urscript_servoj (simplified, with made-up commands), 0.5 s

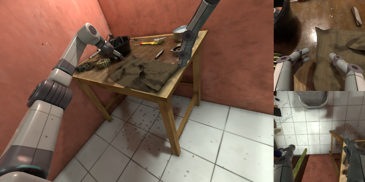R joints 157 10 -83 88 128 -102 -5, 561 69 251, 0 0 -100, 0 100 0, 126, tips 0 -75 146, 12 74 147, -12 74 147. L joints 121 56 -67 29 -96 76 -131, 841 666 75, 50 -2 -86, -19 -98 -9, 51, tips 0 35 146, 12 -34 146, -12 -34 146. Torso joints 19. Camera 349 61 375, 51 60 -62, 54 -78 -31
right: servoj([2.7426, 0.1691, -1.4488, 1.5409, 2.2294, -1.7886, -0.0824])
right: rq_move(0)
right: set_thumb([0.000, -0.075, 0.146])
right: set_index([0.012, 0.074, 0.147])
right: set_middle([-0.012, 0.074, 0.147])
left: servoj([2.1113, 0.9715, -1.1633, 0.5049, -1.6741, 1.3325, -2.2925])
left: rq_move(151)
left: set_thumb([0.000, 0.035, 0.146])
left: set_index([0.012, -0.034, 0.146])
left: set_middle([-0.012, -0.034, 0.146])
set_torso([0.019])

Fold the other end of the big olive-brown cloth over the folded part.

left: servoj([2.0023, 1.0104, -1.1494, 0.5791, -1.6346, 1.2605, -2.2709])
left: rq_move(152)
